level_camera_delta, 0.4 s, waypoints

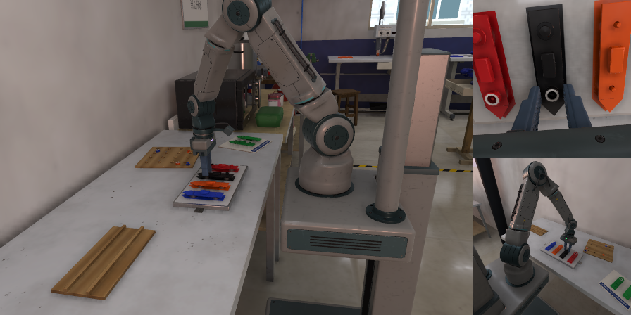R -114 460 1086, 1 100 1, -21 1 -98, 26. Base. Camera 499, -1 36 93, 100 3 0

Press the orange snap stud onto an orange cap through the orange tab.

R492471519500505500493 B500500500
